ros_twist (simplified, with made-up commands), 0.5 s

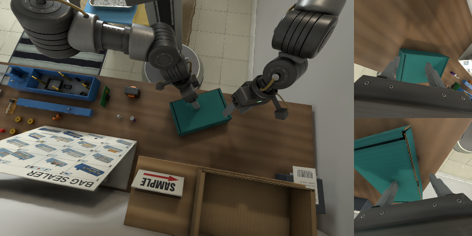R 544 -2 852, 16 30 -94, -98 -6 -18, 80. L 656 113 918, 13 -32 -94, 2 -94 33, 64. Base. Camera 773 -105 1456, -26 3 -97, 23 97 -3

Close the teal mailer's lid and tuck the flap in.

right_twist: {linear: {x: 0.000, y: -0.003, z: 0.003}, angular: {x: 0.00, y: 0.00, z: 0.00}}
right_gripper: {position: 0.080}
left_twist: {linear: {x: 0.001, y: 0.010, z: 0.002}, angular: {x: -0.01, y: -0.02, z: 0.02}}
left_gripper: {position: 0.064}
cmd_vel: {linear: {x: 0.000, y: 0.000}, angular: {z: 0.000}}
